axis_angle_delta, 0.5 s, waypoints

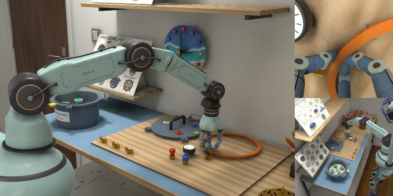R 602 -286 26, 0 -1 -100, 96 -26 0, 5, tips 0 -19 146, 5 4 145, -4 4 146. Base. Camera -560 -1015 658, 70 65 -29, 68 -74 0

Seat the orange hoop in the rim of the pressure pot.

position: -0.1 0.0 1.6; rotation: -0.05 -0.10 0.99 0.3; gripper: 4.9; thumb: 0.0 3.8 -2.7; index: -3.8 -2.4 -4.7; middle: 4.0 -2.4 -5.0
base: 0.0 0.0 0.0
